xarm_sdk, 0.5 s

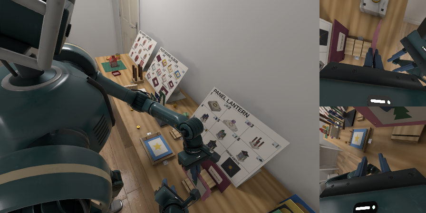R 320 -141 96, 28 72 -63, 57 -65 -50, 33. L 418 -163 151, 7 -41 -91, -99 -12 -3, 4. Base. Camera 164 -336 714, 31 69 -66, 93 -35 7
right.set_servo_cartesian([319.7, -141.2, 96.1, -141.8, -36.5, 16.0])
right.set_gripper_position(254)
left.set_servo_cartesian([417.9, -163.4, 151.3, -178.4, -24.8, -83.6])
left.set_gripper_position(30)
base.move(0.0, 0.0, 0.0)

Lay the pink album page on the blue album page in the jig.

right.set_servo_cartesian([319.6, -140.6, 97.4, -141.8, -36.5, 16.0])
right.set_gripper_position(185)
left.set_servo_cartesian([414.5, -115.8, 234.0, -185.2, -31.9, -81.8])
left.set_gripper_position(4)
base.move(-0.2, 0.1, 0.0)
